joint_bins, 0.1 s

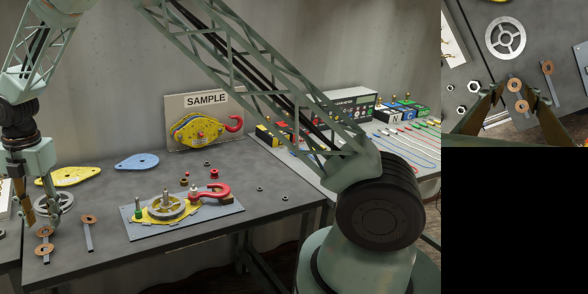R joints 44 47 94 0 39 76, 631 -583 58, 0 0 -100, -87 50 0, 62. Torso joints 147. Camera 520 376 694, -38 -82 -44, -91 42 1

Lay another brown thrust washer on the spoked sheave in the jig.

128 130 128 128 126 128 89 128
